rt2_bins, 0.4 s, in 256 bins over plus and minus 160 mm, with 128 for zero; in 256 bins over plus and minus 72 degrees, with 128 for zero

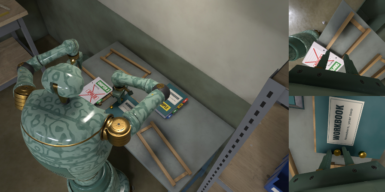R 422 -61 67, 0 0 -100, -100 7 0, 33. L 484 269 141, 0 0 -100, 100 0 0, 44. Base. Camera -377 -526 1353, 55 21 -81, 37 -93 1

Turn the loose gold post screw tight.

0 128 128 128 128 129 213 178 128 128 128 128 128 128 152 128 128 128
